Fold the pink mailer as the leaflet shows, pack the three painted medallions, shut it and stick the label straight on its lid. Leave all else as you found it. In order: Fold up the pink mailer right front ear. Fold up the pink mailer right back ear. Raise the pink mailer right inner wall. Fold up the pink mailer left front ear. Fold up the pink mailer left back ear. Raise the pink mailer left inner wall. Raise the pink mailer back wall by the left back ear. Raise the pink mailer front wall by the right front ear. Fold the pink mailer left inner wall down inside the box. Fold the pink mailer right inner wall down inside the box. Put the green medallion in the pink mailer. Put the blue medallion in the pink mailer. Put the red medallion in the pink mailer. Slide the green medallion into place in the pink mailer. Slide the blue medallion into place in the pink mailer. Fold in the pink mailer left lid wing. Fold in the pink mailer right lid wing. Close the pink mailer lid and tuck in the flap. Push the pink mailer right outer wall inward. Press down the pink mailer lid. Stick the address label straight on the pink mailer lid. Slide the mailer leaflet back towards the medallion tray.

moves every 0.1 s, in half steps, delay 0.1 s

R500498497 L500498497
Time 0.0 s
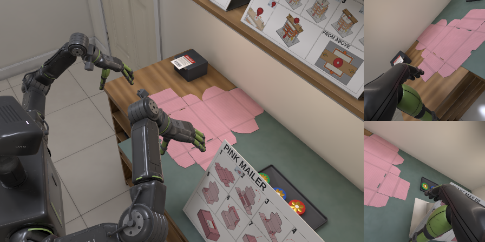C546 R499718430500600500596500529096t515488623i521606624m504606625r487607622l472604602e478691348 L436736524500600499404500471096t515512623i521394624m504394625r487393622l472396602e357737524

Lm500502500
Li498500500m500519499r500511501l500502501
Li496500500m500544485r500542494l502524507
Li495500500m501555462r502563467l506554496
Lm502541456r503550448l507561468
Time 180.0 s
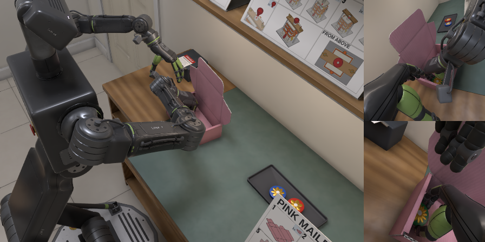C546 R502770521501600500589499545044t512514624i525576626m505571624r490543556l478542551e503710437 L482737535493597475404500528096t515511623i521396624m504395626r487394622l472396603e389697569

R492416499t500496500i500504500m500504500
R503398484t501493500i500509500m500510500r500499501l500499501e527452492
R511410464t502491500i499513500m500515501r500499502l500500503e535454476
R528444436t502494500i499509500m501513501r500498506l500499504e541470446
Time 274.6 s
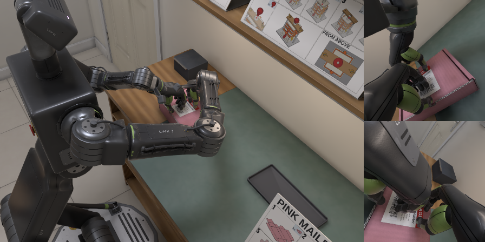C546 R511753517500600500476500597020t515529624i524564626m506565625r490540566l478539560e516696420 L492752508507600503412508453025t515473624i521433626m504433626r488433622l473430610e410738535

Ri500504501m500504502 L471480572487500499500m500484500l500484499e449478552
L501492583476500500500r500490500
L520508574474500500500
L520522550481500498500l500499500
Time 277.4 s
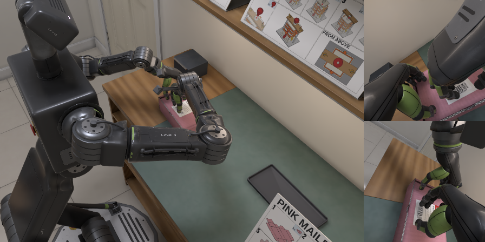C546 R498745503500600497480503598031t515525624i524569625m507572626r490540566l478539560e521691408 L491749528510599486411502454064t515490624i521416626m503406628r487414622l473414609e398732546

R544450419493522506500e511464424 L447458516510516491500m501510498
R548458414491524505500m500499500e506464420 L438464523513518490500
R550460415491524505500e500468419 L435468529516520489500m500504499
R552460416491524507500 L437470529516520489500
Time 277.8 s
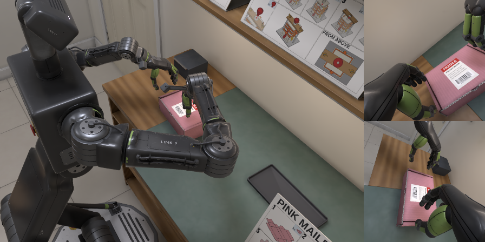C546 R507735485495600492497508600030t515525624i524569625m506570625r490540566l478539560e522684390 L479741533516599494407513466059t515490624i521416626m504416626r487416622l473414609e382725553

R554460416491524507500 L438468528516520489500
R553460414489524504500 L436468527516520489500
R551460413489524504500 L435468529514518489500
R550460415491524505500 L452474521510514491500
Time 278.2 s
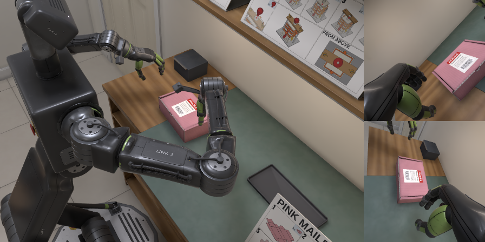C546 R517728469490599488513514598030t515525624i524569625m506570625r490540566l478539560e520680377 L467735539523597502405523480059t515490624i521416626m504417626r487416622l473414609e366714558

R552460416491524505500 L478486506505508498500
R555460415491524505500e477476442 L496496500
R555462415491524505500e473474447 L502500501500500500500
R552460416491524505500e476484455
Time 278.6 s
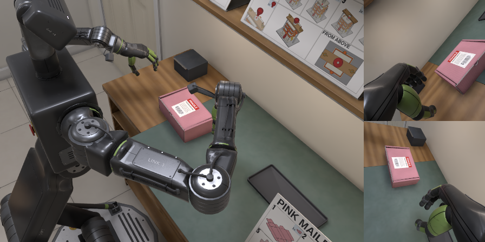C546 R530718448482597484532521592030t515525624i524569625m506570625r490540566l478539560e513674360 L463733541526597504404526486059t515490624i521416626m504417626r487416622l473414609e355703559

R550460415489522504500e477490462
R550460415489522504500e477488464
R550460415491524505500
R550460415491524505500
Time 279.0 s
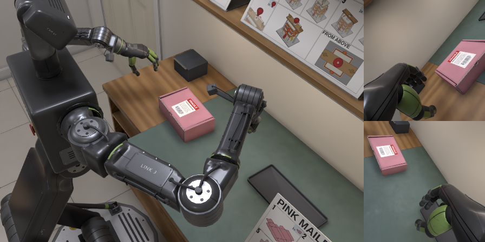C546 R541710429475595482547528584030t515525624i524569625m506570625r490540566l478539560e508672352 L463733541526597504404526486059t515490624i521416626m504417626r487416622l473414609e355703559

R553458414491524505500
R552460416489524504500
R552462416489524504500
R553468414492522503500
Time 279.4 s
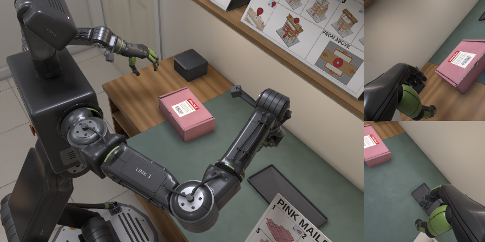C546 R552701411468593481560536572030t515525624i524569625m506570625r490540566l478539560e506670349 L463733541526597504404526486059t515490624i521416626m504417626r487416622l473414609e355703559

R556480411492520503500
R556492411492518503500e501490503
R558500412492518503500e504490506 Le501494503
R558504412493516501500e511494514
